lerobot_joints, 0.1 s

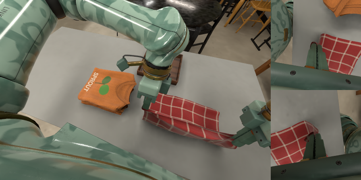R joints 115 61 -106 133 141 -107 14, 329 -239 111, -29 0 -96, -96 -1 29, 2. L joints 113 23 -97 122 144 -97 35, 322 49 140, -29 -1 -96, 96 1 -29, 1. Torso joints 238. Base. Camera 173 27 458, 49 21 -84, 39 -92 0
{"right_j1.pos": 114.9, "right_j2.pos": 60.8, "right_j3.pos": -105.7, "right_j4.pos": 133.2, "right_j5.pos": 141.2, "right_j6.pos": -106.6, "right_j7.pos": 13.7, "right_grip.pos": 2, "left_j1.pos": 113.4, "left_j2.pos": 23.5, "left_j3.pos": -96.5, "left_j4.pos": 121.6, "left_j5.pos": 143.9, "left_j6.pos": -96.5, "left_j7.pos": 34.7, "left_grip.pos": 1, "t1.pos": 238.5, "forward.pos": 0.0, "left.pos": 0.0, "turn_left.pos": 0.0}

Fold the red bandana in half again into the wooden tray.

{"right_j1.pos": 113.3, "right_j2.pos": 59.9, "right_j3.pos": -105.8, "right_j4.pos": 131.1, "right_j5.pos": 139.6, "right_j6.pos": -106.1, "right_j7.pos": 12.2, "right_grip.pos": 0, "left_j1.pos": 111.9, "left_j2.pos": 23.4, "left_j3.pos": -97.2, "left_j4.pos": 119.1, "left_j5.pos": 142.8, "left_j6.pos": -97.3, "left_j7.pos": 32.8, "left_grip.pos": 0, "t1.pos": 238.5, "forward.pos": -0.1, "left.pos": 0.1, "turn_left.pos": 0.0}
